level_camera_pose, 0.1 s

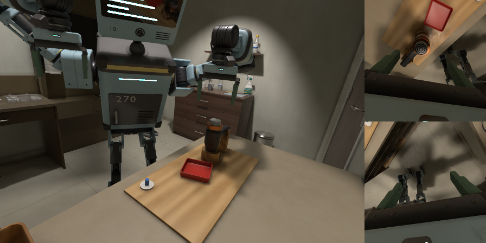R -369 67 569, 0 100 0, -93 0 -36, 110. L 132 117 628, -1 100 0, -99 -1 14, 110. Base. Camera 375, 3 32 95, 100 -9 0
R408517392500600500407500464110 L533529407499600500401499514110 B500500500

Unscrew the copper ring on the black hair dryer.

L536536409500600500404499528110
